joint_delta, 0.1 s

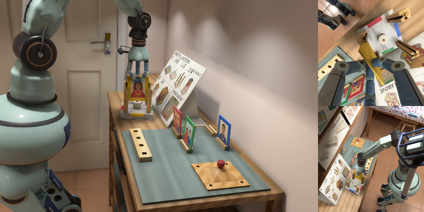R joints -22 13 121 -3 39 3, 367 151 186, 2 2 -100, 93 36 2, 1, tips 0 -10 143, 9 4 144, -6 1 143. Torso joints 290. Base. Camera 127 -1054 533, 26 90 -35, 97 -25 6

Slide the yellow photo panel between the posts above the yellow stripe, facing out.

R501536515496448504499t500507496i485491491m513498493
